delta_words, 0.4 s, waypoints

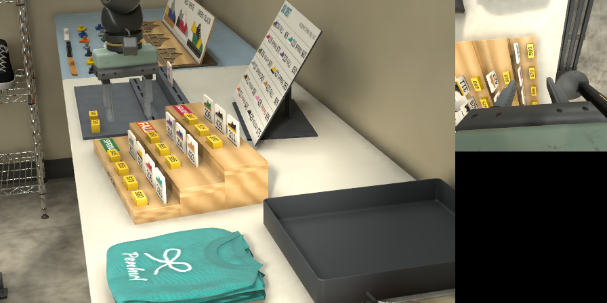R -192 425 1345, 0 100 1, -94 0 -34, 60. Base. Camera 612, -1 35 94, 100 2 0

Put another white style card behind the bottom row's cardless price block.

done
